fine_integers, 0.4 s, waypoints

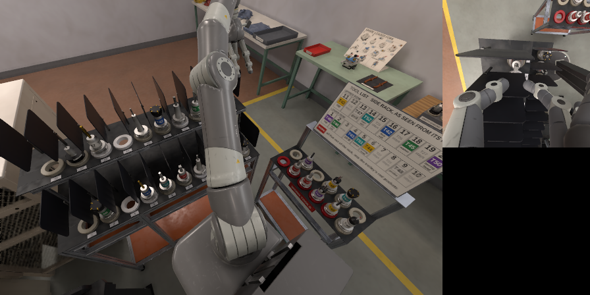R 589 -433 1441, 0 0 -100, -98 18 0, 27, tips 0 -26 176, 30 124 157, 0 24 179, -30 124 157. Base. Head -40 52. Camera -2 108 1842, 47 -40 -79, -64 -77 0
58933,-43337,144116,20051,-24172,7,2701,0,-2627,17605,3035,12444,15657,0,2404,17859,-3034,12434,15690,0,0,0,-6993,9076

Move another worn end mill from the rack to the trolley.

58938,-43346,131924,20047,-24173,10,2709,0,-2618,17648,3034,12448,15651,0,2336,17865,-3034,12459,15668,4,0,-2,-6996,9075
